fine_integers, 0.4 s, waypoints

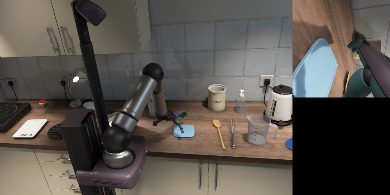R 299 544 49, 65 4 -76, -3 100 3, 96, tips 15 -36 106, 21 130 107, 4 130 108, -13 131 104, -30 124 85. Camera 422 -774 989, -23 85 -48, 97 20 -10
29922,54374,4861,-232,24381,523,9600,1486,-3645,10638,2112,12975,10699,379,13038,10818,-1257,13071,10424,-3046,12404,8466

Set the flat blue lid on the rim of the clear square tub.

29804,54376,3554,-227,24379,520,9600,1486,-3145,10938,2112,12675,10899,379,12838,10918,-1257,12871,10624,-3046,12404,8566
